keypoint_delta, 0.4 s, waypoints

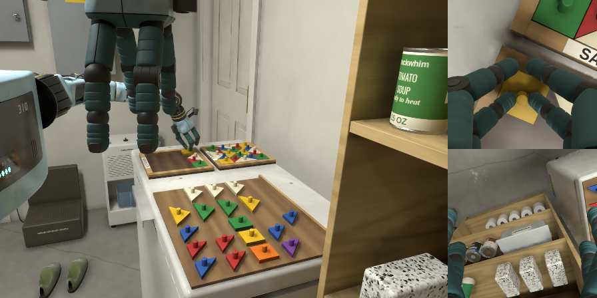R -76 74 308, 0 100 0, -3 0 100, 112, tips 19 -66 131, 19 66 131, -19 66 131, -19 -66 131. L -123 430 1298, 30 91 29, 71 0 -71, 6, tips 19 11 130, 19 -11 130, -19 -14 131, -19 13 131. Base. Camera 473, 1 32 95, 100 -2 0

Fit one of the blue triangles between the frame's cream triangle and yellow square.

R500500500500500500500500500 L501472492513500486489500511t500509501i500492501m500494500r500506500 B500500500
